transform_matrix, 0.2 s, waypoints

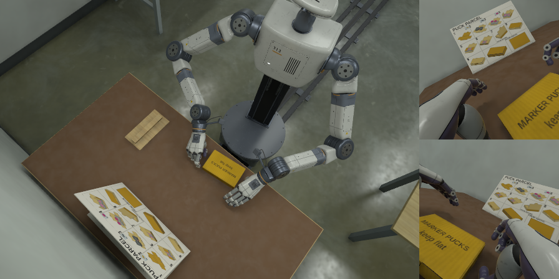R 585 -128 30, 36 41 -84, 90 8 43, 35, tips 15 12 111, 15 81 112, 6 43 75, -10 40 66, -22 39 60. L 631 60 40, 16 -34 -93, -91 31 -27, 96, tips 15 20 119, 21 -114 119, 4 -114 121, -13 -115 117, -28 -111 97. Base. Camera 1004 29 1360, -37 -12 -92, -46 88 7
right matrix: -0.242 0.900 0.363 0.585 0.910 0.080 0.408 -0.128 0.338 0.429 -0.838 0.030; gripper: 0.035; thumb: 0.015 0.012 0.111; index: 0.015 0.081 0.112; middle: 0.006 0.043 0.075; ring: -0.010 0.040 0.066; little: -0.022 0.039 0.060
left matrix: -0.380 -0.912 0.156 0.631 -0.889 0.313 -0.335 0.060 0.257 -0.266 -0.929 0.040; gripper: 0.096; thumb: 0.015 0.020 0.119; index: 0.021 -0.114 0.119; middle: 0.004 -0.114 0.121; ring: -0.013 -0.115 0.117; little: -0.028 -0.111 0.097
base: 0.000 0.000 0.000

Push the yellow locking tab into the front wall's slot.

right matrix: -0.242 0.900 0.363 0.586 0.909 0.080 0.409 -0.117 0.339 0.429 -0.837 0.030; little: -0.021 0.039 0.060
left matrix: -0.378 -0.912 0.160 0.630 -0.890 0.310 -0.335 0.050 0.256 -0.269 -0.929 0.040; middle: 0.004 -0.114 0.120
